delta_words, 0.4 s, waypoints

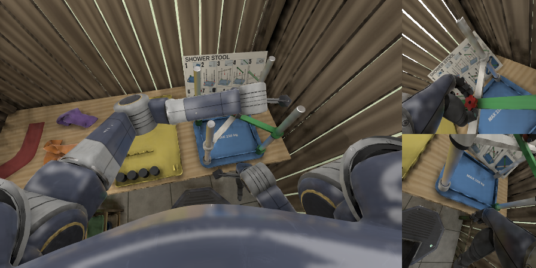R 152 639 90, 3 92 -40, 16 39 91, 96, tips 15 -12 123, 21 106 124, 4 106 125, -13 107 122, -28 104 102. L 140 498 347, 0 100 0, -4 0 -100, 33, tips 15 -21 124, 24 -69 126, 7 -68 126, -10 -40 66, -21 -40 59. Base. Head -6 64. Camera 1565, 0 90 44, 100 0 0

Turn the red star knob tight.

R left 1 L down 1 near 1 cw 18 close 19t500490499i499505499m499505498r500500497l500500498 B500500500 E501499
